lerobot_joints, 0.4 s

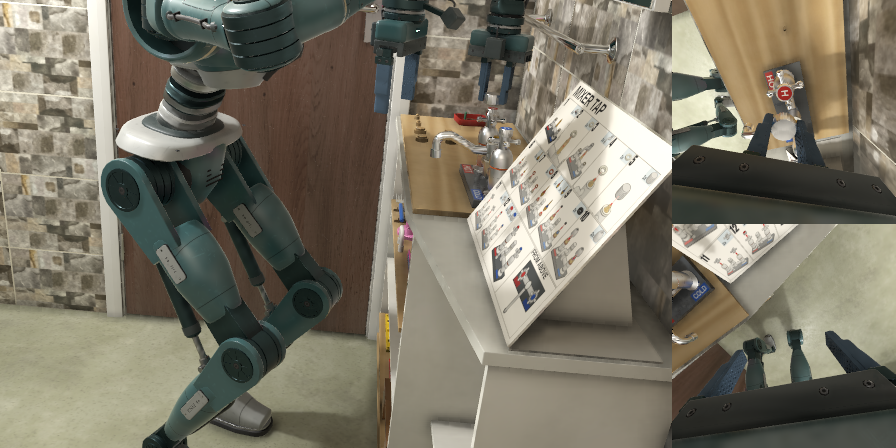R joints 90 36 -71 112 -83 107 -104, 397 -125 968, 0 0 -100, 0 -100 0, 110. L joints 109 42 -106 95 104 -86 134, 485 200 929, 0 0 -100, 99 -12 0, 31. Torso joints 304. Base. Camera 751 -1166 1204, -36 85 -38, 91 41 7
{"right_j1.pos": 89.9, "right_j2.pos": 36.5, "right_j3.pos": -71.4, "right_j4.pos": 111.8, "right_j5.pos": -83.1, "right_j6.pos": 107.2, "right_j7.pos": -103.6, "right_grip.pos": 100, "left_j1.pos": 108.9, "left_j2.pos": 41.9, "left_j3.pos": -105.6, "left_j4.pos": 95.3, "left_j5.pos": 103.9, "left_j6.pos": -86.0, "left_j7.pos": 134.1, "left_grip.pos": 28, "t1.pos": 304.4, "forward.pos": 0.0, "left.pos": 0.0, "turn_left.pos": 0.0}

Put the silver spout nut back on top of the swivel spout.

{"right_j1.pos": 89.9, "right_j2.pos": 36.5, "right_j3.pos": -71.4, "right_j4.pos": 111.8, "right_j5.pos": -83.0, "right_j6.pos": 107.2, "right_j7.pos": -103.6, "right_grip.pos": 100, "left_j1.pos": 103.6, "left_j2.pos": 34.4, "left_j3.pos": -106.3, "left_j4.pos": 89.0, "left_j5.pos": 101.2, "left_j6.pos": -81.5, "left_j7.pos": 142.2, "left_grip.pos": 19, "t1.pos": 304.5, "forward.pos": -0.1, "left.pos": 0.0, "turn_left.pos": 0.0}
